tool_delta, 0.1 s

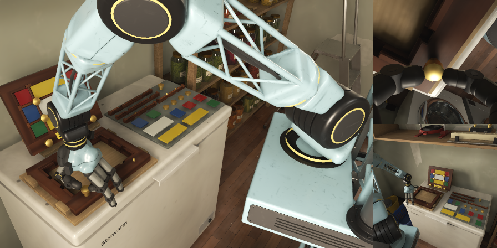R -274 731 663, 1 100 0, 98 -1 -18, 21, tips 0 -25 158, 30 95 176, 0 19 159, -30 95 176. Base. Camera 1649, 2 58 81, 100 -4 0

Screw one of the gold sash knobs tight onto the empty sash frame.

R500500502500500469504t500497500i500500500m500503501r500500500 B500500500
